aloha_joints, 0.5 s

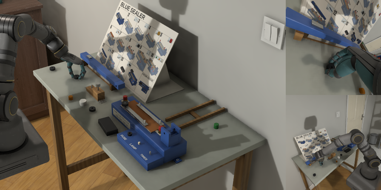R joints -45 28 -1 97 -43 60 111, 451 238 14, 0 0 -100, 74 -67 0, 19, tips 13 22 105, 18 53 106, 3 55 106. Torso joints 419. Base. Camera -237 -1373 1018, 45 71 -54, 84 -54 0
[-0.788, 0.490, -0.015, 1.700, -0.758, 1.048, 1.931, 0.23, 0.013, 0.022, 0.105, 0.018, 0.053, 0.106, 0.003, 0.055, 0.106, 0.419, 0.000, 0.000, 0.000]

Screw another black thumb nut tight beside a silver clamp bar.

[-0.787, 0.490, -0.016, 1.702, -0.758, 1.046, 1.932, 0.02, 0.015, 0.041, 0.099, 0.017, 0.042, 0.102, 0.003, 0.050, 0.103, 0.418, 0.000, 0.000, 0.000]
